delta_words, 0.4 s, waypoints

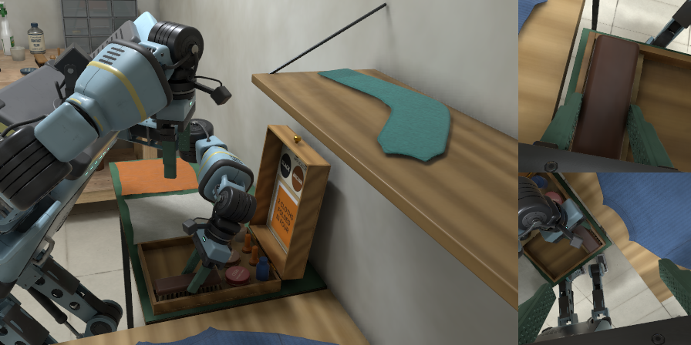R -127 400 856, 0 100 0, -7 0 -100, 110. L -113 744 935, -46 87 -18, -35 1 94, 47. Base. Camera 799, 3 44 90, 100 -6 0

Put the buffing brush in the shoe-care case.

R right 0 L right 1 down 9 ccw 1 close 8 B499500500
